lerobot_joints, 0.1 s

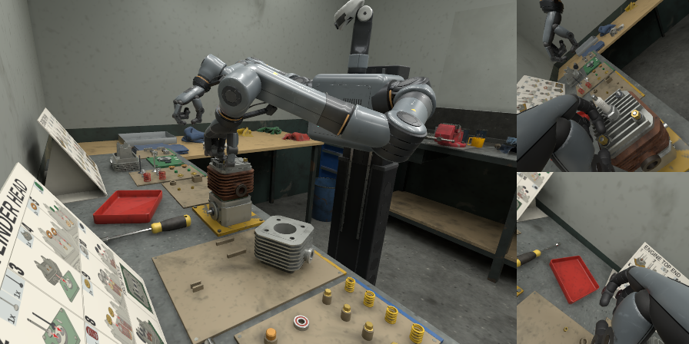R joints 59 109 -55 133 75 -58 58, 529 -327 236, -1 0 -100, 100 -10 -1, 9, tips 17 28 107, 26 64 109, 6 43 74, -13 40 67. L joints 65 34 -43 87 94 -81 -39, 583 -19 174, 1 0 -100, 13 99 0, 11, tips 18 -27 107, 26 -65 109, 6 -44 75, -13 -40 67. Torso joints 670. Base. Camera 976 585 379, -62 -73 -29, -77 64 4
{"right_j1.pos": 58.5, "right_j2.pos": 108.6, "right_j3.pos": -55.1, "right_j4.pos": 132.7, "right_j5.pos": 74.9, "right_j6.pos": -57.6, "right_j7.pos": 57.9, "right_grip.pos": 9, "right_thumb_x.pos": 17.4, "right_thumb_y.pos": 28.3, "right_thumb_z.pos": 107.3, "right_index_x.pos": 25.6, "right_index_y.pos": 64.5, "right_index_z.pos": 108.7, "right_middle_x.pos": 5.6, "right_middle_y.pos": 43.3, "right_middle_z.pos": 74.4, "right_ring_x.pos": -13.1, "right_ring_y.pos": 40.2, "right_ring_z.pos": 66.6, "left_j1.pos": 65.4, "left_j2.pos": 34.0, "left_j3.pos": -43.2, "left_j4.pos": 87.0, "left_j5.pos": 94.0, "left_j6.pos": -81.4, "left_j7.pos": -39.3, "left_grip.pos": 12, "left_thumb_x.pos": 17.6, "left_thumb_y.pos": -26.9, "left_thumb_z.pos": 107.2, "left_index_x.pos": 25.7, "left_index_y.pos": -65.5, "left_index_z.pos": 108.6, "left_middle_x.pos": 5.6, "left_middle_y.pos": -44.0, "left_middle_z.pos": 75.0, "left_ring_x.pos": -13.1, "left_ring_y.pos": -40.3, "left_ring_z.pos": 66.7, "t1.pos": 669.5, "forward.pos": 0.0, "left.pos": 0.0, "turn_left.pos": 0.0}

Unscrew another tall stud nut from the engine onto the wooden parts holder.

{"right_j1.pos": 58.5, "right_j2.pos": 108.6, "right_j3.pos": -55.1, "right_j4.pos": 132.7, "right_j5.pos": 75.0, "right_j6.pos": -57.5, "right_j7.pos": 57.8, "right_grip.pos": 9, "right_thumb_x.pos": 17.5, "right_thumb_y.pos": 27.4, "right_thumb_z.pos": 107.3, "right_index_x.pos": 25.7, "right_index_y.pos": 64.4, "right_index_z.pos": 108.8, "right_middle_x.pos": 5.6, "right_middle_y.pos": 43.5, "right_middle_z.pos": 74.1, "right_ring_x.pos": -13.2, "right_ring_y.pos": 40.2, "right_ring_z.pos": 66.1, "left_j1.pos": 66.1, "left_j2.pos": 33.3, "left_j3.pos": -43.0, "left_j4.pos": 85.6, "left_j5.pos": 94.9, "left_j6.pos": -82.6, "left_j7.pos": -41.4, "left_grip.pos": 7, "left_thumb_x.pos": 17.6, "left_thumb_y.pos": -30.0, "left_thumb_z.pos": 106.2, "left_index_x.pos": 25.7, "left_index_y.pos": -62.5, "left_index_z.pos": 107.6, "left_middle_x.pos": 5.6, "left_middle_y.pos": -43.5, "left_middle_z.pos": 75.0, "left_ring_x.pos": -13.1, "left_ring_y.pos": -40.3, "left_ring_z.pos": 67.0, "t1.pos": 669.5, "forward.pos": 0.0, "left.pos": 0.0, "turn_left.pos": 0.0}
